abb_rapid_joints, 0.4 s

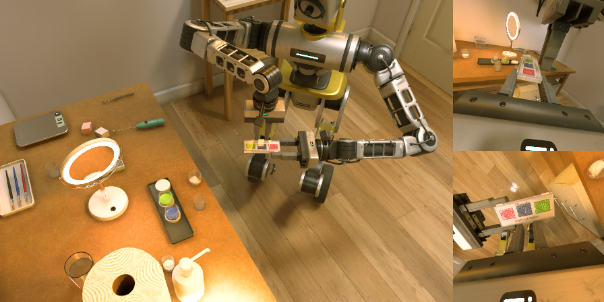R joints 114 21 -99 90 -67 90 -133, 437 -50 891, 0 0 -100, 35 -94 0, 19. L joints 41 43 -52 114 108 -20 132, 454 -4 866, 34 -94 0, -94 -34 0, 41. Torso joints 223. Base. Camera 1212 134 1706, -62 -24 -75, -36 93 0
T_ROB_R: MoveAbsJ [114.5,21.0,-98.9,90.5,-67.3,90.0,-132.5], vmax, fine, tool0;
T_ROB_R: g_MoveTo 18.8;
T_ROB_L: MoveAbsJ [40.8,43.3,-51.5,114.3,108.1,-19.8,132.4], vmax, fine, tool0;
T_ROB_L: g_MoveTo 41.1;
Set_torso [222.6];
Set_base [0.0,0.0,0.0];

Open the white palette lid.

T_ROB_R: MoveAbsJ [115.1,20.4,-98.3,88.9,-66.7,91.2,-133.1], vmax, fine, tool0;
T_ROB_R: g_MoveTo 0.2;
T_ROB_L: MoveAbsJ [40.7,43.3,-51.4,114.3,108.2,-19.8,132.3], vmax, fine, tool0;
T_ROB_L: g_MoveTo 31.2;
